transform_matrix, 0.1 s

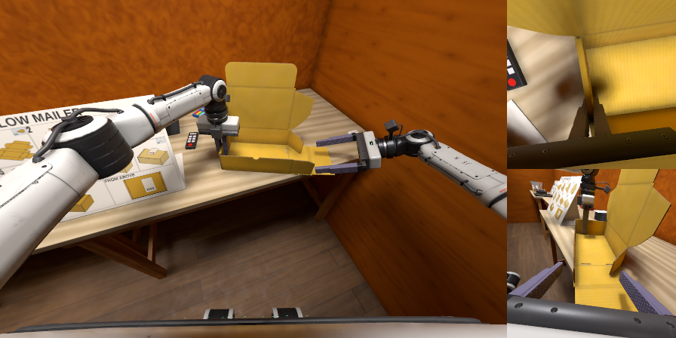R 575 -240 868, 25 87 -42, 96 -28 0, 128. L 618 105 825, 0 0 -100, -10 -100 0, 9. Base. Head -1 49. Camera 147 -1 1284, 66 -1 -75, -1 -100 0
right matrix: 0.119 0.960 0.253 0.575 0.400 -0.280 0.873 -0.240 0.909 -0.003 -0.417 0.868; gripper: 0.128
left matrix: 0.995 -0.097 0.001 0.618 -0.097 -0.995 0.002 0.105 0.000 -0.002 -1.000 0.825; gripper: 0.009
base: 0.000 0.000 0.000
head: -0.014 0.847

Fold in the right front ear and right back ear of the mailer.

right matrix: 0.112 0.965 0.238 0.585 0.410 -0.263 0.873 -0.228 0.905 -0.001 -0.425 0.848
left matrix: 0.995 -0.096 0.002 0.618 -0.096 -0.995 0.006 0.105 0.001 -0.007 -1.000 0.820; gripper: 0.004
